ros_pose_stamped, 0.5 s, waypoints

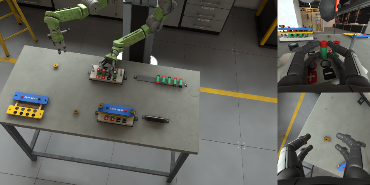R 487 -470 155, 0 0 -100, 79 61 0, 68, tips 18 -42 146, 18 42 147, -18 42 147, -18 -42 147. L 554 -159 56, 98 -20 0, -20 -98 0, 17, tips 19 16 147, 18 -17 147, -18 -16 146, -18 17 146. Base. Camera 1629 131 1548, -54 -2 -84, -14 99 6
right_pose: {position: {x: 0.4867, y: -0.4697, z: 0.1554}, orientation: {x: 0.440, y: 0.898, z: 0.001, w: 0.000}}
right_gripper: {position: 0.0680}
right_thumb: {thumb_x: 0.0184, thumb_y: -0.0422, thumb_z: 0.1465}
right_index: {index_x: 0.0184, index_y: 0.0417, index_z: 0.1465}
right_middle: {middle_x: -0.0184, middle_y: 0.0417, middle_z: 0.1465}
right_ring: {ring_x: -0.0184, ring_y: -0.0417, ring_z: 0.1466}
left_pose: {position: {x: 0.5544, y: -0.1593, z: 0.0563}, orientation: {x: 0.703, y: -0.074, z: 0.704, w: 0.071}}
left_gripper: {position: 0.0169}
left_thumb: {thumb_x: 0.0189, thumb_y: 0.0160, thumb_z: 0.1466}
left_index: {index_x: 0.0184, index_y: -0.0169, index_z: 0.1466}
left_middle: {middle_x: -0.0184, middle_y: -0.0163, middle_z: 0.1464}
left_ring: {ring_x: -0.0184, ring_y: 0.0166, ring_z: 0.1463}
base: {forward: 0.0000, left: 0.0000, turn_left: 0.000}

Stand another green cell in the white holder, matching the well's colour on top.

right_pose: {position: {x: 0.4867, y: -0.4697, z: 0.1554}, orientation: {x: 0.440, y: 0.898, z: 0.002, w: 0.000}}
right_gripper: {position: 0.0678}
right_thumb: {thumb_x: 0.0184, thumb_y: -0.0420, thumb_z: 0.1457}
right_index: {index_x: 0.0184, index_y: 0.0420, index_z: 0.1466}
right_middle: {middle_x: -0.0184, middle_y: 0.0420, middle_z: 0.1466}
right_ring: {ring_x: -0.0184, ring_y: -0.0420, ring_z: 0.1466}
left_pose: {position: {x: 0.5544, y: -0.1593, z: 0.0565}, orientation: {x: 0.703, y: -0.074, z: 0.704, w: 0.071}}
left_gripper: {position: 0.0203}
left_thumb: {thumb_x: 0.0189, thumb_y: 0.0180, thumb_z: 0.1467}
left_index: {index_x: 0.0184, index_y: -0.0187, index_z: 0.1460}
left_middle: {middle_x: -0.0184, middle_y: -0.0180, middle_z: 0.1456}
left_ring: {ring_x: -0.0184, ring_y: 0.0186, ring_z: 0.1463}
base: {forward: 0.0001, left: 0.0002, turn_left: 0.000}
